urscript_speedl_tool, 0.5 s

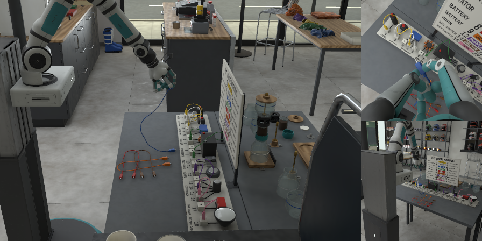R -40 698 1816, 52 83 21, -16 34 -93, 38, tips 0 28 100, 12 -2 143, 16 21 108, -16 21 108, -11 -2 142. Base. Camera 1022, 1 44 90, 100 -2 0

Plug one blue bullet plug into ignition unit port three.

speedl(in_tool([0.118, -0.107, -0.215, 0.27, 0.12, -0.96]), a=5)
rq_move(193)
set_thumb([0.000, 0.000, 0.000])
set_index([0.000, 0.000, 0.000])
set_middle([0.000, 0.000, 0.000])
set_ring([0.000, 0.000, 0.000])
set_little([0.000, 0.000, 0.000])
set_base([0.000, 0.000, 0.000])
